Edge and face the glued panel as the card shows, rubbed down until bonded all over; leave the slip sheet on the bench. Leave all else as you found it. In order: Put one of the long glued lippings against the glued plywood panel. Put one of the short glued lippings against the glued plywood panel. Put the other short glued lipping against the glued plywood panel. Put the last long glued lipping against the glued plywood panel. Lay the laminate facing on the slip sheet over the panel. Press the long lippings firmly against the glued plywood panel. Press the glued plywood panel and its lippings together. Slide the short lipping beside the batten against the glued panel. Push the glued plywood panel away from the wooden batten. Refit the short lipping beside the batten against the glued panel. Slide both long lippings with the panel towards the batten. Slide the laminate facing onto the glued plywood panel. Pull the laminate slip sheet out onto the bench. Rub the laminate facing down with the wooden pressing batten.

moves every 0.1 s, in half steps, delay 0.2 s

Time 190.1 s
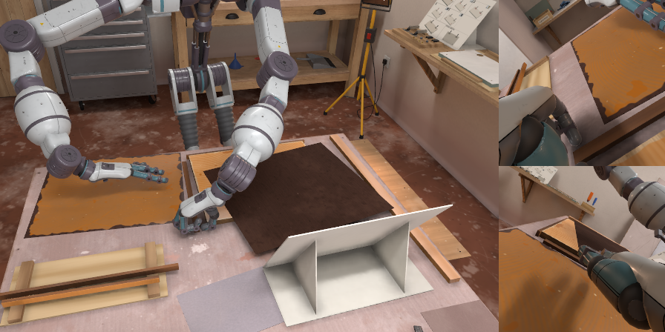C535 R405729534528595513593469519033t572628592i538677619m506685631e315621593 L462729487497600497597504525013t524466633i526418635m509446592e525643592

L503504501t500496500
Rm500499500 L503504501i501505500
Rm500504495 Li500504500
L500506500t500499500i500504500
Lt500497500i500499500
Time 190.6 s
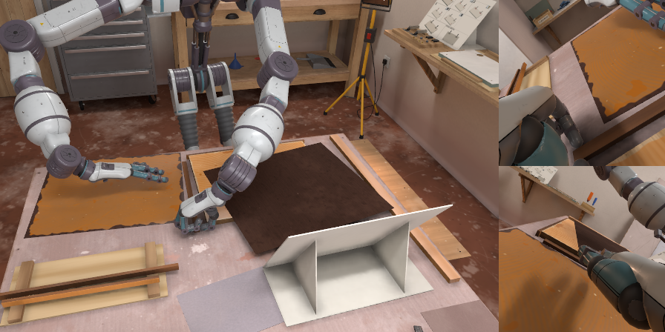C535 R405729534528595513593469519032t572628592i538677619m506683633e315621593 L462729487497600497597504525005t524461633i527424635m509446592e525643592

Lt500499500i500501500
Lt501493497i501507497m500500498
Rm500499500 Lt501488495i502513494m500501496
L500504500t502485493i503515492
Rm500504494 Li503514493m500500496
Lt502484493i503516492m500500496
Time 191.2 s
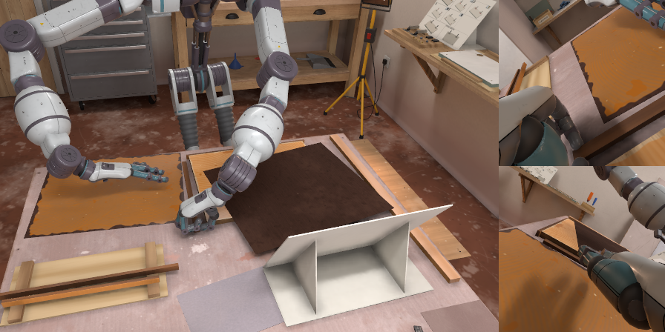C535 R405729534528595513593469519032t572628592i538677619m506684633e315621593 L462729487497600497597504525002t524460632i527427634m509447590e525644592

L501506502m500500496
Lm500500496
Rm500499500
Rm500504495 Lm500500496
hold
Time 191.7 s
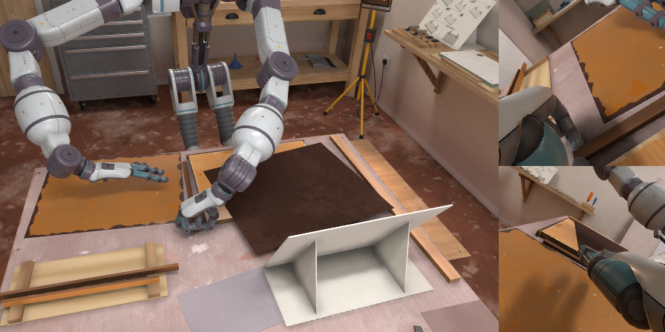C535 R405728534528595513593469519033t572628592i538677619m506685632e315621593 L462729487497600497597504525002t524459632i527427635m509446583e525644592

hold
Lm500499498
Rm500499500
hold
Rm500499500 Lm500498499
